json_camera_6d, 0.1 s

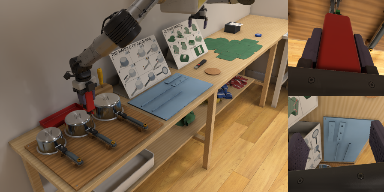R 367 -481 1909, -2 92 40, 91 18 -38, 94. L -259 12 1267, 5 86 51, 66 -41 63, 42. Base. Camera 865, -4 -86 -51
{"right": {"position": [0.367, -0.481, 1.909], "rotation": [0.423, -0.356, 0.833, 0.906, 0.182, -0.383], "gripper": 0.094}, "left": {"position": [-0.259, 0.012, 1.267], "rotation": [-0.751, -0.307, 0.585, 0.659, -0.413, 0.629], "gripper": 0.042}, "base": [0.000, 0.000, 0.000]}

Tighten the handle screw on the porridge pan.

{"right": {"position": [0.367, -0.480, 1.909], "rotation": [0.423, -0.356, 0.833, 0.906, 0.182, -0.383], "gripper": 0.094}, "left": {"position": [-0.259, 0.013, 1.267], "rotation": [-0.751, -0.307, 0.585, 0.659, -0.412, 0.629], "gripper": 0.032}, "base": [0.000, 0.000, 0.000]}
